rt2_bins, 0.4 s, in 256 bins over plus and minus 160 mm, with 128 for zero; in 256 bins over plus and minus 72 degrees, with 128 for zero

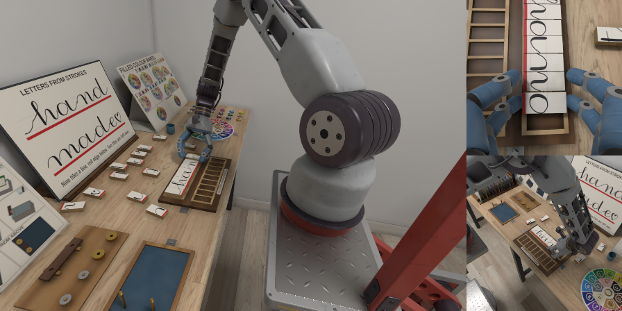R 627 -273 43, 4 56 -83, 100 1 6, 53, tips 18 -34 146, 18 34 146, -18 34 147, -18 -35 147. Base. Camera 399 419 521, 10 -84 -54, -98 -18 9

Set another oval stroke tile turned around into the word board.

0 129 129 124 128 132 128 130 128 124 128 128 132 128 128 133 128 128 124 128 128 128 128
